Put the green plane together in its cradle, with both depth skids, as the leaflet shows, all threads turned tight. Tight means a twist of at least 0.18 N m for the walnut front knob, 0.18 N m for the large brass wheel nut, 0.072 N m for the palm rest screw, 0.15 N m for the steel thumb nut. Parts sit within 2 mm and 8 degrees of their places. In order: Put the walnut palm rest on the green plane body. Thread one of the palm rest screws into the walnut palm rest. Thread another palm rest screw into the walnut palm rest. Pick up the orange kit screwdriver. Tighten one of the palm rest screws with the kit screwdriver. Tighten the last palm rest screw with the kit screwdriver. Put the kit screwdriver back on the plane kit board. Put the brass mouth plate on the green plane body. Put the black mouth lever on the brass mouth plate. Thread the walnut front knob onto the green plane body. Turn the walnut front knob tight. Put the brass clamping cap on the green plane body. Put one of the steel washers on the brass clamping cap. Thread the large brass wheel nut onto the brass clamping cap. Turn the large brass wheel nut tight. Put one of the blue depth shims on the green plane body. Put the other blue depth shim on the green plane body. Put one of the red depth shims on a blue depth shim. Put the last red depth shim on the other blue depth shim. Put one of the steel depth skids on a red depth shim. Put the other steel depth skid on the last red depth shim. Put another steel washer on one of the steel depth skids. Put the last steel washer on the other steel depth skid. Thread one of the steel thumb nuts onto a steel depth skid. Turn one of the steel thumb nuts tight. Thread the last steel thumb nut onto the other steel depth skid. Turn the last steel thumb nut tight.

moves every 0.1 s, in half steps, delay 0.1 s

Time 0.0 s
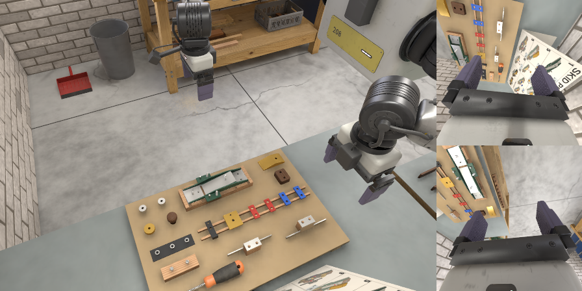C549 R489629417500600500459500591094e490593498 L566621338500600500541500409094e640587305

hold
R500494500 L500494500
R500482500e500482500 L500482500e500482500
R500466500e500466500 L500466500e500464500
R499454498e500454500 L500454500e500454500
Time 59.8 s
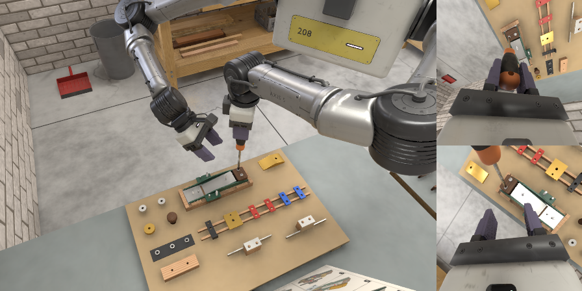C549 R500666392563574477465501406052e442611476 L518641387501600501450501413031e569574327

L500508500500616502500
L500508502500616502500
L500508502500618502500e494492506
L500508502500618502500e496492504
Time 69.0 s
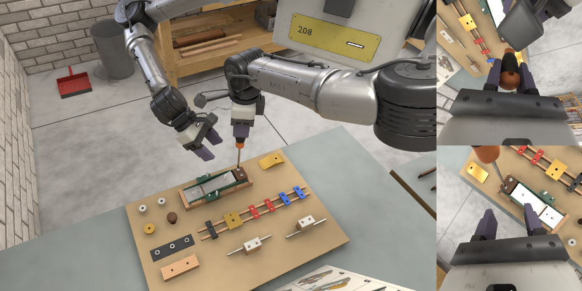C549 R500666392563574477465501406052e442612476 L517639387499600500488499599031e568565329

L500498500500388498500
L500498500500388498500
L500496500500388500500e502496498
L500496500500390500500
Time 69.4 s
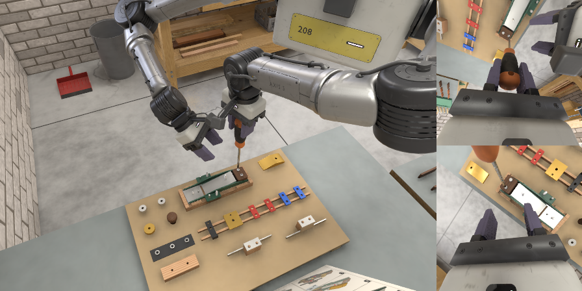C549 R500666392563574477465501406052e442611476 L517639387500600500412500548031e568565329

L500498500500388498500
L500498502500388498500e498496502
L502496500500388498500
L502498500500388500500
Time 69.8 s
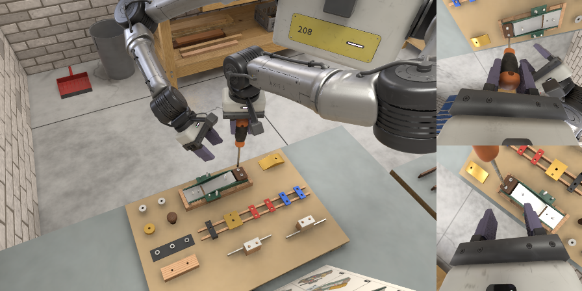C549 R500666392563574477465501406052e442611476 L517638387500600500403501477031e568565329

L502502500500388500500e502498498
L500502502500388498500
L500500502500388498500
L500502500500388498500e500502500
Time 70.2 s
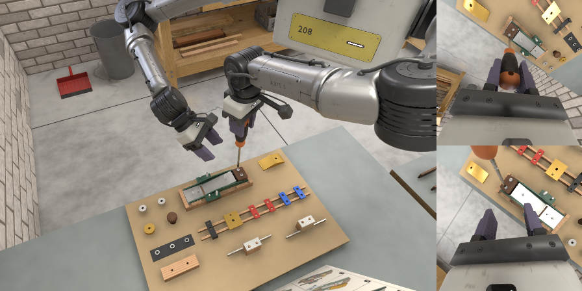C549 R500666392563574477465501406052e442611476 L517638387501600501462501407031e568565329

L500502500500388500500
L500502500498388500500
L500500500500388498500e500496500
L500500500500388498500
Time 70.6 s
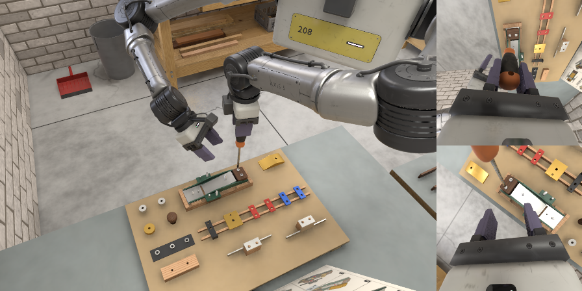C549 R500666392563574477465501406052e442611476 L517639387501600501544501410031e568565329

L500500500498392500500
L500502500498416500500
L500500500500444500500
L500500500500472500500
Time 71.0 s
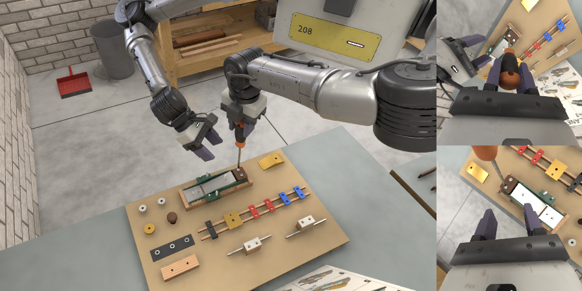C549 R500666392563574477465501406052e442611476 L517639387501600501588500453031e568565329

L500500500
hold
L500500500500500500500
hold
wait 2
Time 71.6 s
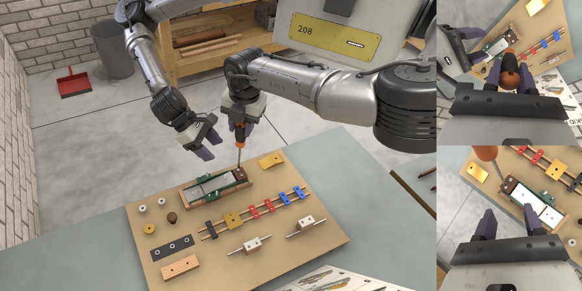C549 R500666392563574477465501406052e442611476 L517639387501600501590500457031e568566329

L500504500
L500508500
L500508500e498502502
L500508500e498500502
L500508500e498502502
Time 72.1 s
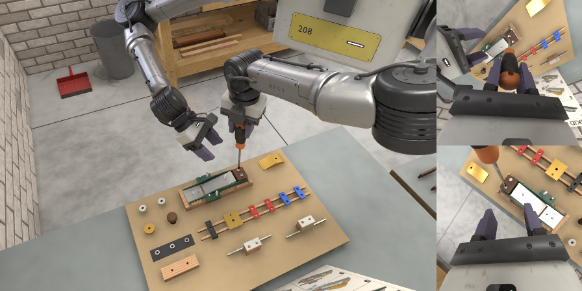C549 R500666392563574477465501406052e442611476 L517641387501600501590500457031e567566329

L500508500502506500500e500504500
L500506500500542500500e498502502
L502506500500574500500
L502504500500556500500
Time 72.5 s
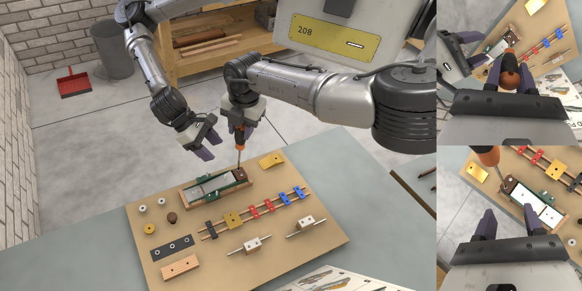C549 R500666392563574477465501406052e442612476 L517641387501600501579500439031e567566329

L502504500500522500500
hold
hold
hold
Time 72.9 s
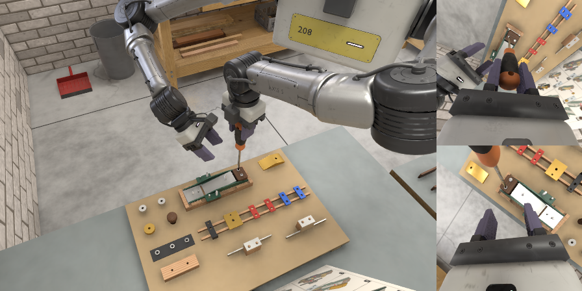C549 R500666392563574477465501406052e442612476 L517641387501600501568500426031e567566329

L502504500500536500500
L502504500500574500500
L502504500500588500500e498496502
L502504498500582498500
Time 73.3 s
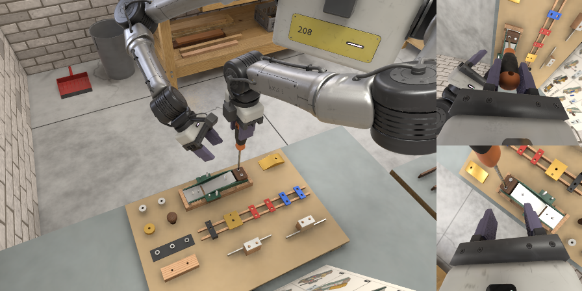C549 R500666392563574477465501406052e442611476 L518641387501600500531500405031e567566329

L500504498500552498500
hold
L502504500
hold
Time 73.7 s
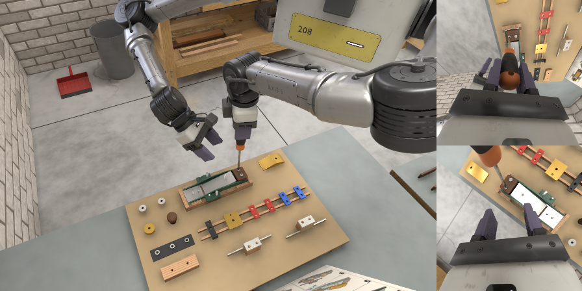C549 R500666392563574477465501406052e442611476 L517641387501600500508500400031e567566329

hold
L502504498500538500500
L502504498500574500500
L502504498498586500500e498498502
L502504498498582500500
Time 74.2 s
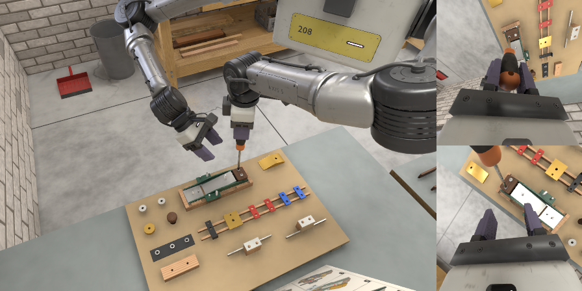C549 R500666392563574477465501406052e442611476 L517641387501600500474501403031e567566329

L502504498498554500500
hold
hold
hold
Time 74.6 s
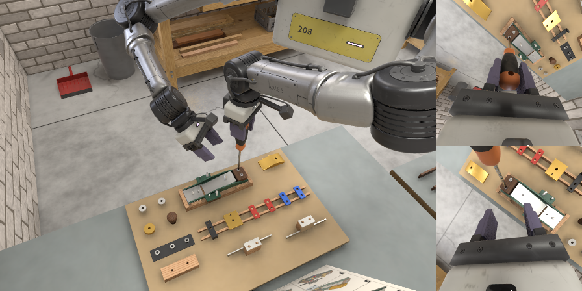C549 R500666392563574477465501406052e442611476 L518642387501600500445500416031e567566329

hold
L500504498498536500500e498496502
L500504498498574500500
L500504498498588500500
L500504496498582500500e500494500
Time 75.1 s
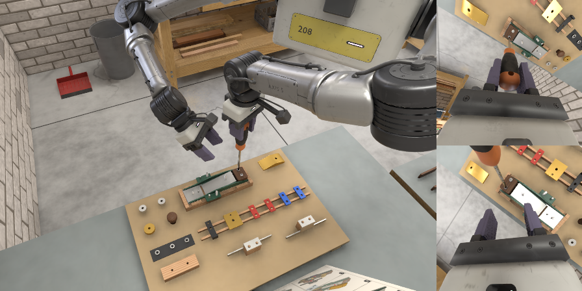C549 R500666392563574477465501406052e442611476 L518642387501600499415500447031e567566330

L500504496498552500500
hold
hold
hold
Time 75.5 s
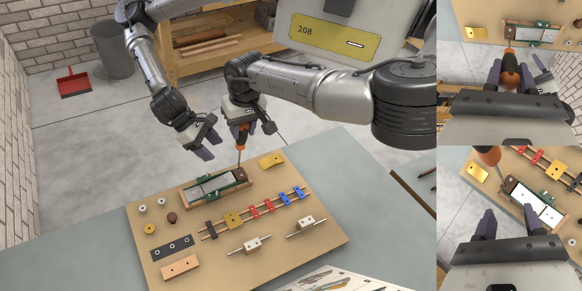C549 R500666392563574477465501406052e442611476 L517642387501600499405501468031e567565330

hold
L500504498498538500500
L500504498498574502500
L500504498498588502500
L500504496498582502500e498494504
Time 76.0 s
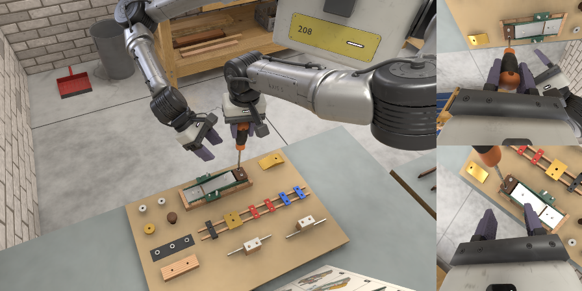C549 R500666392563574477465501406052e442611476 L518642387500600499400500502031e567565330

L498504498498552500500
hold
L500504498
hold
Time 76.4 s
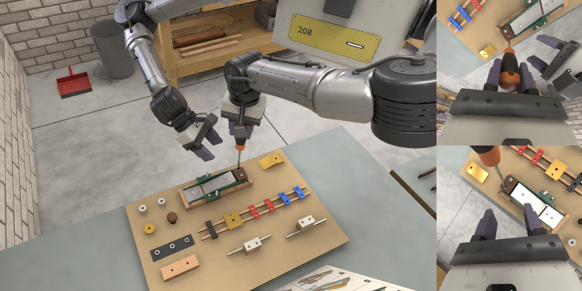C549 R500666392563574477465501406052e442612476 L517642387500600499406500533031e567564330

hold
L500504498498538502500
L498504498498574502500
L498504498500586502500
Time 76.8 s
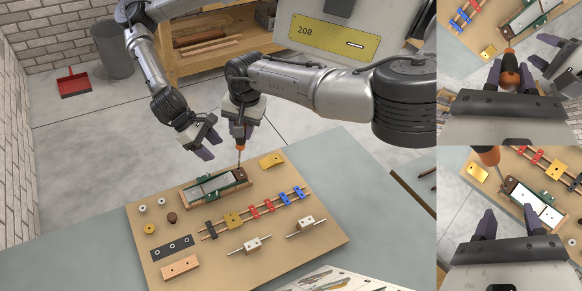C549 R500666392563574477465501406052e442612476 L517642387500600499414500550031e567564330

L498504498500582502500e502496498
L498504498500552502500
L498504500498520502500
hold
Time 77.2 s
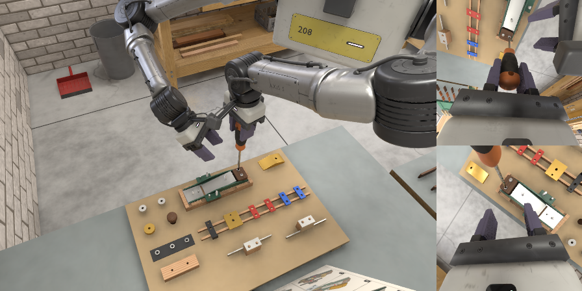C549 R500666392563574477465501406052e442612476 L517642387500600500445500584031e567564330

hold
hold
L498504498500534502500
L498504498500568502500
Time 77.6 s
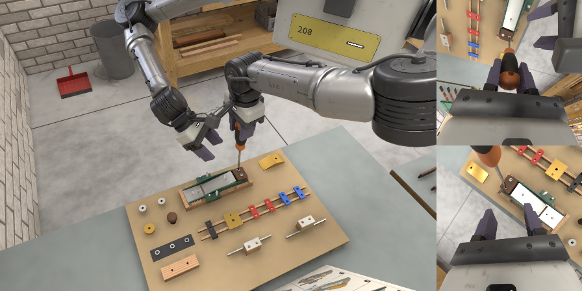C549 R500666392563574477465501406052e442612476 L517642387500600500448500586031e567564330

L498504498500580502500
L498504500500576502500e500496500
L500504500500548502500
L500504500500520502500
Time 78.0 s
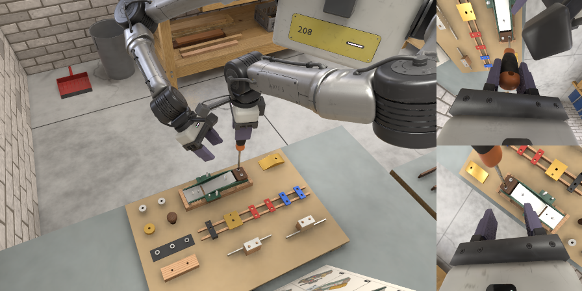C549 R500666392563574477465501406052e442611476 L517642387500600500498500600031e567563330

hold
hold
hold
L498504500500528502500
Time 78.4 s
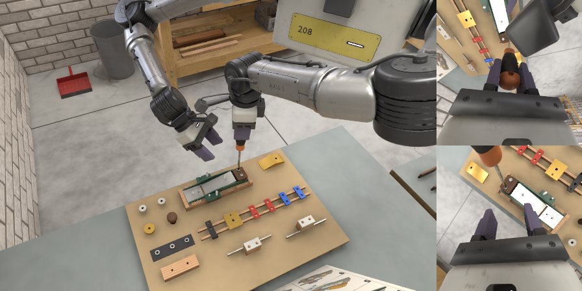C549 R500666392563574477465501406052e442611476 L517642387499600500502500600031e567563330

L498504500500552502500
L500504500500562502500
L500504500500560502500
L500504500500540502500
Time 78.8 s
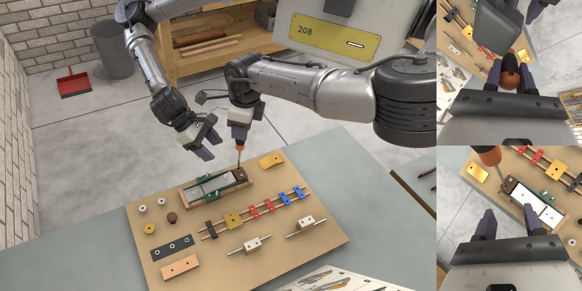C549 R500666392563574477465501406052e442611476 L517642387499600501539499592031e567564330

hold
hold
hold
hold
L498504500500494502500
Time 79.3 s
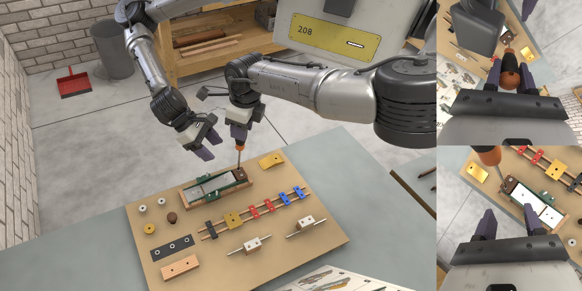C549 R500666392563574477465501406052e442611476 L517642387499600501544499590031e567564329

L498504500500484502500
L498504500500486502500
hold
L500504500500498502500
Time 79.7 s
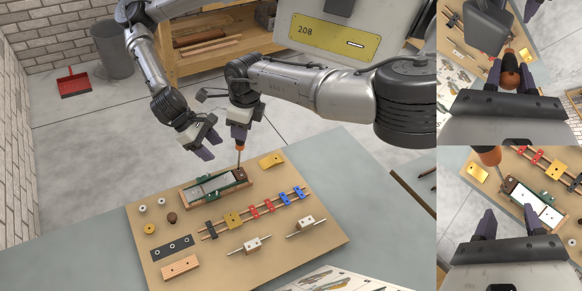C549 R500666392563574477465501406052e442611476 L517642387499600501537499593031e567564329

hold
L500502500
L498494500
L498488500500496500500
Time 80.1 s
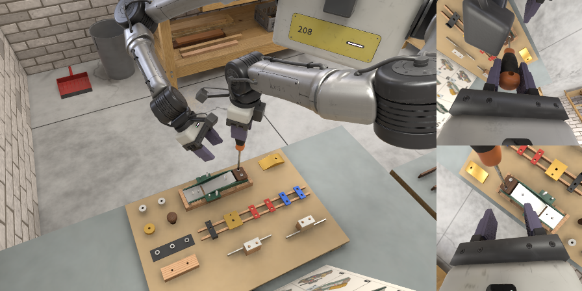C549 R500666392563574477465501406052e442611476 L517641387499600501537500593031e567564329

L498486500500482500500e502484500
L500492500500462500500e500488502
L502496500500432500500e498494504
L500498500500406500500
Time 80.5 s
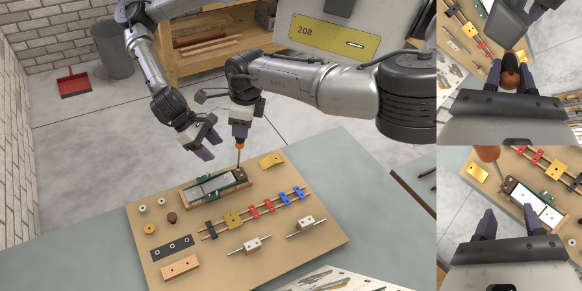C549 R500666392563574477465501406052e442612476 L517639387499600500499500600031e567562330

L500496498500394500500
L500496498502392498500e502496498
L502496498502394498500
L502496498500394498500
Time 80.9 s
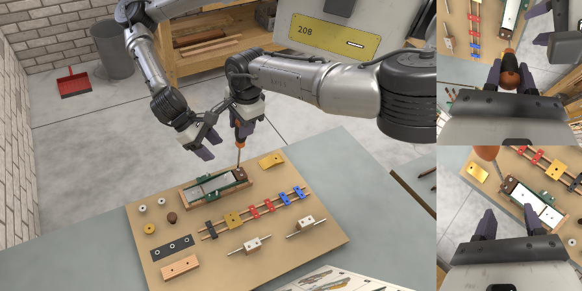C549 R500666392563574477465501406052e442611476 L517638387499600501427499569031e568561329

L502496498500392500500e502492500
L502496496500392500500
L502496494500392498500
L502498494500392498500e504496496
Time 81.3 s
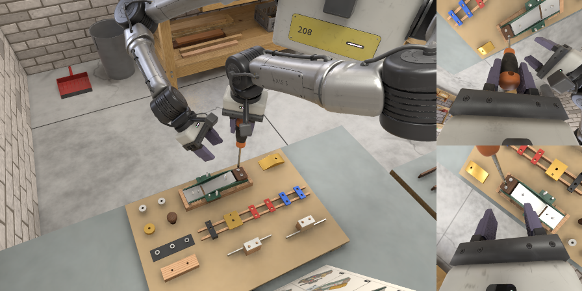C549 R500666392563574477465501406052e442612476 L518638386500600500400500505031e568560329

L502500494500392498500
L502498494500392500500e504492498
L502498494500392500500
L504498494502392500500
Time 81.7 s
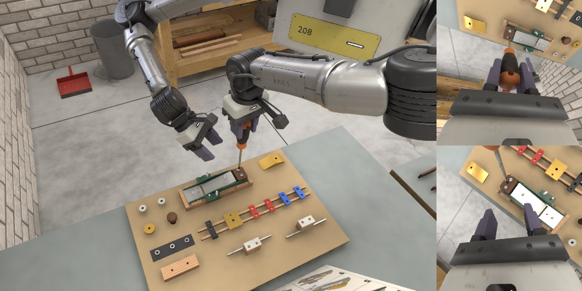C549 R500666392563574477465501406052e442612476 L518638384500600500428500431031e569559329

L502500494502392498500e502494500
L502500494500392498500
L502498496500392498500
L502500496500392500500
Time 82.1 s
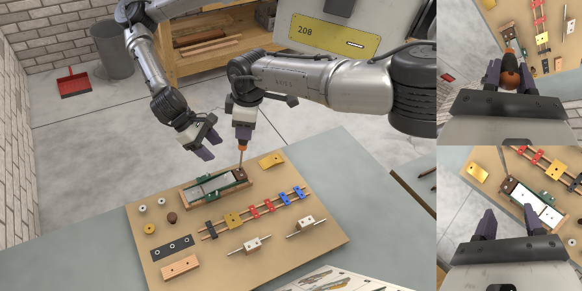C549 R500666392563574477465501406052e442612476 L519637383500600501511501401031e570558328

L502500496500394500500e502492500
L502500496500394498500
L500502496500392498500
L500502496500392498500e500494502
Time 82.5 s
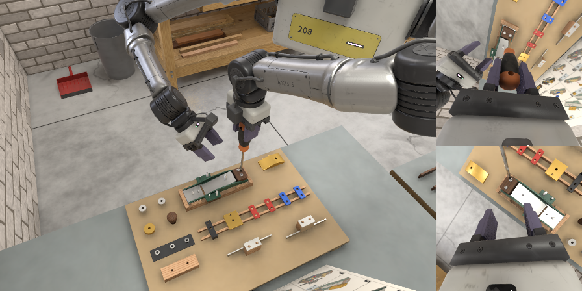C549 R500666392563574477465501406052e442611476 L519638383500600501573501432031e570558328

L502502498500392500500
L502500500500396500500
L500500500500418500500e498492504
L498500500500446500500
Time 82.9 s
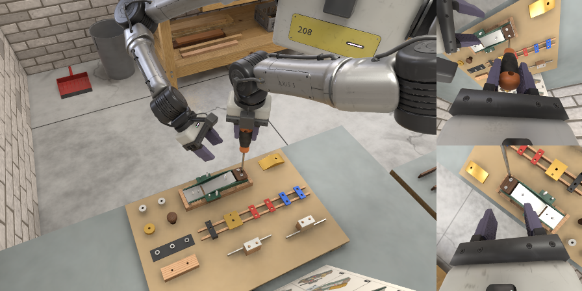C549 R500666392563574477465501406052e442612476 L519638382500600501600500502031e570556328

L500500500500474500500
hold
L500500500500498500500
hold
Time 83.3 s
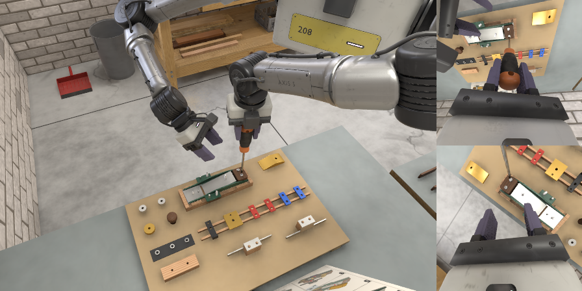C549 R500666392563574477465501406052e442612476 L520638382500600501600500510031e570555329

hold
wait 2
L500506500500500498500
L500512500
L502514500
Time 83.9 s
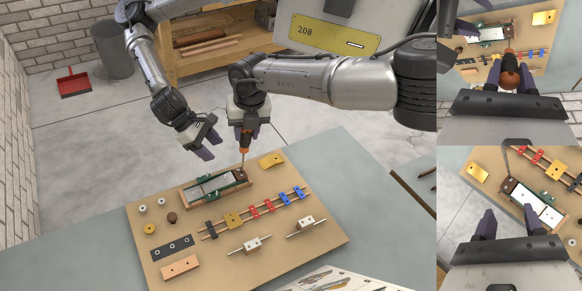C549 R500666392563574477465501406052e442612476 L519640382500600501599499510031e570557329

L502512500498508500500
L500508500500550500500
L500506500500594498500e498506500
L502504500500614500500
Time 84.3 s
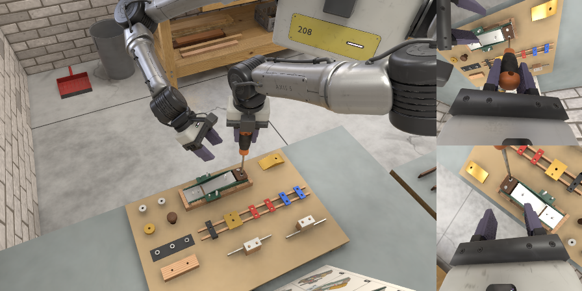C549 R500666392563574477465501406052e442612476 L519641382501600501593499464031e569558329

L502504500500620500500
L502504498500620500500e498504502
L502504498500620500500
L502504498500620500500
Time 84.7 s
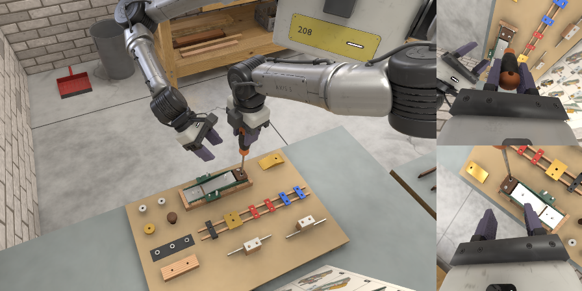C549 R500666392563574477465501406052e442612476 L520641382501600500530500405031e570559328

L502504498498620500500e496502504
L502504498498620500500
L500504498498620500500
L500504498500622500500e498500502
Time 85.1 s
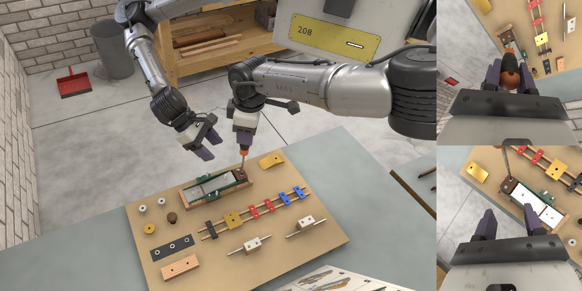C549 R500666392563574477465501406052e442612476 L520641382501600500454500411031e570560328

L500504498500622500500
L500504498498620502500
L500504500500620502500e500502500
L498504498500620502500
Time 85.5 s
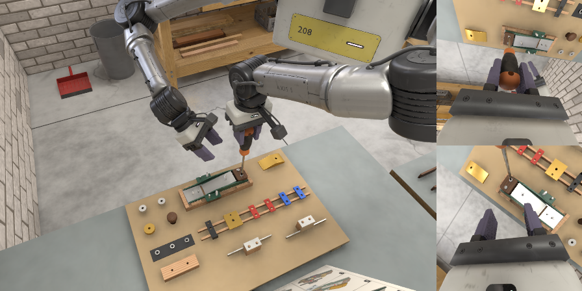C549 R500666392563574477465501406052e442612476 L520641382500600499402500481031e570559328

L498504500500620502500
L498504500500620502500e500502500
L498504500500620502500
L498504500500620502500
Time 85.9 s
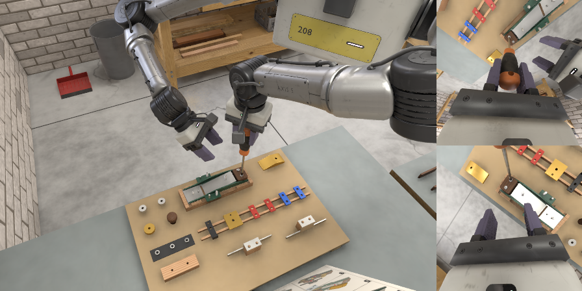C549 R500666392563574477465501406052e442612476 L520641382499600500431500573031e570560328

L498504500500620502500e500502500
L498504500500620500500
L500504502500620500500
L500504502500620502500e500502500
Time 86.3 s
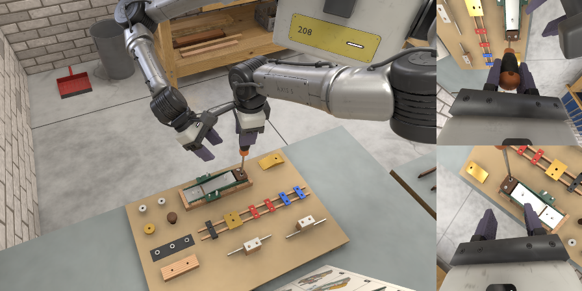C549 R500666392563574477465501406052e442612476 L519641382499600500513500599031e570560328

L500504500502612500500
L500504500502572500500
hold
hold
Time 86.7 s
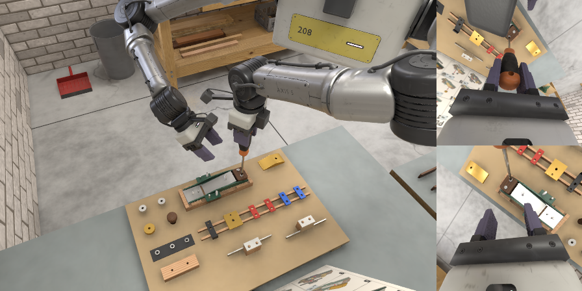C549 R500666392563574477465501406052e442612476 L519641382500600501553499585031e571560327

hold
L500498502500500500500
L500492502500492500500
L500492500500454500500
L500496498500410500500e500490502
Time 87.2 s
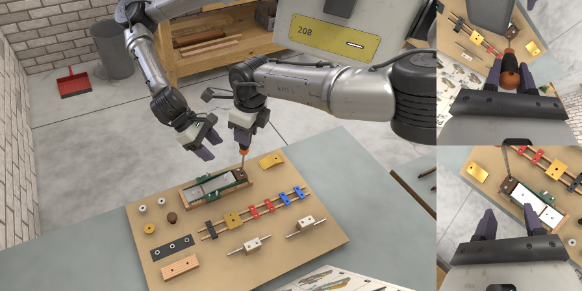C549 R500666392563574477465501406052e442612476 L519640382499600501531499595031e571560327

L500498500500390500500
L500498500500388500500
L500500500500386500500e498496502
L500500498500386500500
